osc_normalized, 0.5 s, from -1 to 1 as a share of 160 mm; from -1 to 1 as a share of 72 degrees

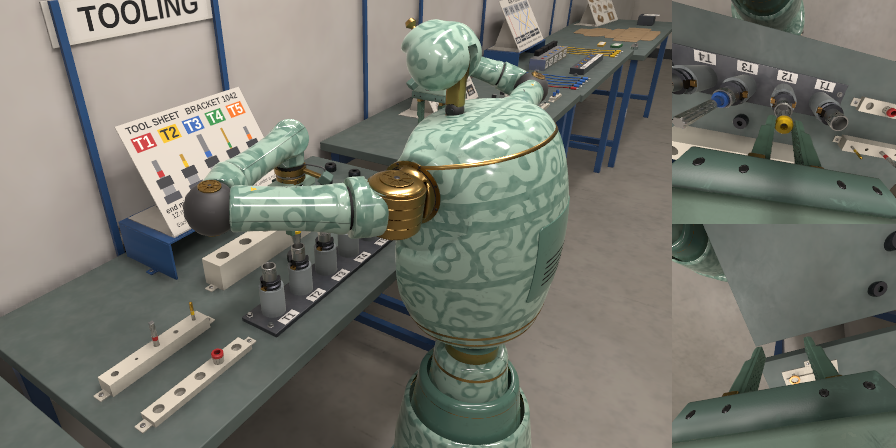R 371 -460 1068, 1 1 -100, 100 -4 1, 54. L 375 176 1005, 0 0 -100, 0 100 0, 24. Base. Camera -358 976 1602, 53 -69 -48, -80 -59 -4

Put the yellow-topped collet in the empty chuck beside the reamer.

[0.000, 0.000, 0.000, 0.000, 0.000, 0.000, 0.01, -0.002, -0.004, -0.051, 0.000, 0.000, 0.000, 0.99, 0.000, 0.000, 0.000]
